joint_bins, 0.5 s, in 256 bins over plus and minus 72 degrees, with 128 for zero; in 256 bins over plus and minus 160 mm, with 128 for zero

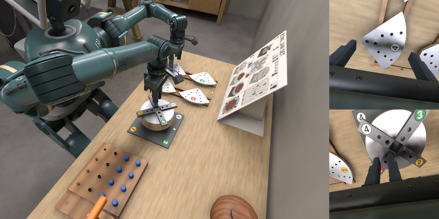R joints 125 8 -108 96 -56 77 -102, 384 28 121, 1 -1 -100, 0 -100 1, 16. L joints 137 85 -127 125 -82 96 -140, 330 365 58, 0 1 -100, 1 -100 -1, 110. Torso joints 256. Base. Camera 592 -429 617, -24 62 -75, 91 40 5

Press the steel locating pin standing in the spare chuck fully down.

136 134 131 132 133 134 126 38 128 129 128 129 128 128 128 255 128 128 128 128
